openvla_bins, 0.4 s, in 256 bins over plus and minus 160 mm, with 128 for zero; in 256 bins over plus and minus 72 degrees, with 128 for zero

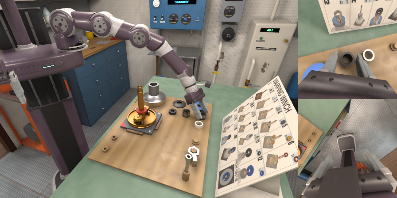R -430 15 483, 3 85 53, -87 29 -41, 94. L 268 73 828, 42 90 8, -72 38 -58, 53. Base. Camera 548, -3 -85 -53

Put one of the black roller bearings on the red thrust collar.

128 128 128 128 128 128 255 128 129 129 128 128 128 36 128 128 128
